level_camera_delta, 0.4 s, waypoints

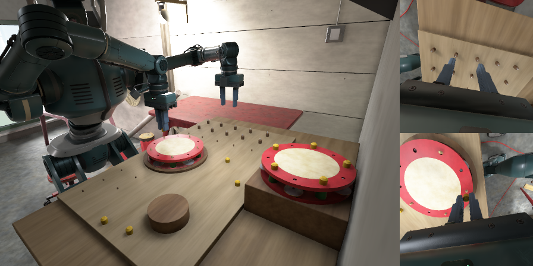R -143 277 716, 0 100 0, -80 0 60, 13. L 111 255 898, 0 100 0, 80 0 -60, 46. Base. Camera 376, -2 40 92, 100 5 0

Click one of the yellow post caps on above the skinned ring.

R499526499500500500487 L500500500499500501500 B500500500
